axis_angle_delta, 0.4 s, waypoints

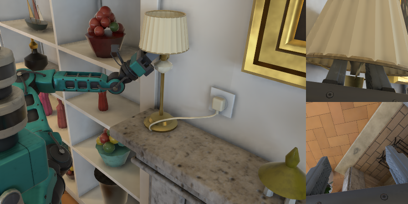R 483 -226 1116, 0 0 -100, 0 100 0, 94. L 361 487 1437, 74 -1 67, -1 -100 0, 32. Camera 297 -349 1659, 4 89 -46, 100 -3 2

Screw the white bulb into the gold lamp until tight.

right position: 0.0 0.0 0.0
left position: -0.1 0.1 -0.1; rotation: -0.01 0.02 -1.00 16.1; gripper: 3.7
